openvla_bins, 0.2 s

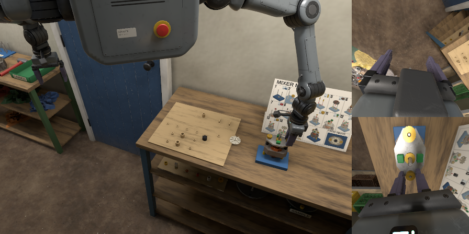R 519 108 1154, 1 75 66, 21 -65 73, 30. L -555 -170 1139, 1 75 66, 98 -15 16, 94. Base. Camera 995, -1 -75 -66

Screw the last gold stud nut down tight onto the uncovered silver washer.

128 128 128 128 126 127 35 128 128 128 128 128 128 255 128 128 128
